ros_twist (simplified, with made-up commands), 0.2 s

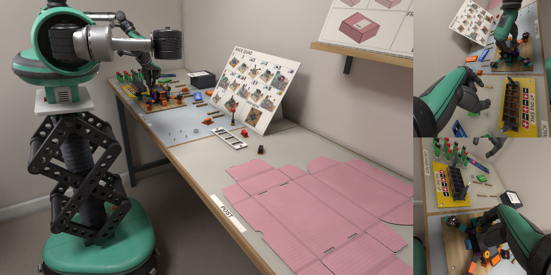R 360 132 92, 0 0 -100, 66 75 0, 6, tips 14 35 124, 24 58 125, 6 54 124, -10 42 56, -22 42 51. L 384 353 185, 0 0 -100, -64 77 0, 21, tips 15 -22 125, 16 -72 125, 6 -44 75, -10 -40 66, -21 -39 60. Base. Camera 2 -1163 494, 40 79 -47, 89 -46 -1

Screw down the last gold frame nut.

right_twist: {linear: {x: -0.003, y: 0.000, z: 0.004}, angular: {x: 0.02, y: -0.01, z: -1.93}}
right_gripper: {position: 0.000}
right_thumb: {thumb_x: 0.000, thumb_y: 0.000, thumb_z: 0.000}
right_index: {index_x: 0.000, index_y: 0.000, index_z: 0.000}
right_middle: {middle_x: 0.000, middle_y: 0.000, middle_z: 0.000}
right_ring: {ring_x: 0.000, ring_y: 0.000, ring_z: 0.000}
right_little: {little_x: 0.000, little_y: 0.000, little_z: 0.000}
left_twist: {linear: {x: 0.000, y: 0.000, z: 0.000}, angular: {x: 0.00, y: 0.00, z: 0.00}}
left_gripper: {position: 0.021}
left_thumb: {thumb_x: 0.000, thumb_y: 0.000, thumb_z: 0.000}
left_index: {index_x: 0.000, index_y: 0.000, index_z: 0.000}
left_middle: {middle_x: 0.000, middle_y: 0.000, middle_z: 0.000}
left_ring: {ring_x: 0.000, ring_y: 0.000, ring_z: 0.000}
left_little: {little_x: 0.000, little_y: 0.000, little_z: 0.000}
cmd_vel: {linear: {x: 0.000, y: 0.000}, angular: {z: 0.00}}
